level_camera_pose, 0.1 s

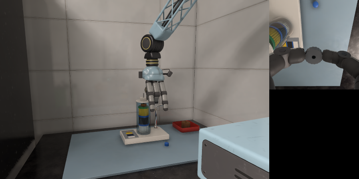R 83 177 838, 0 100 0, 20 0 -98, 26, tips 0 -27 157, 30 96 176, 0 23 160, -30 96 176. Camera 415, 0 13 99, 100 1 0
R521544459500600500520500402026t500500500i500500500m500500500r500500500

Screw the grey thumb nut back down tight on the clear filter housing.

R519531466500600500530500405012t500504498m500492497
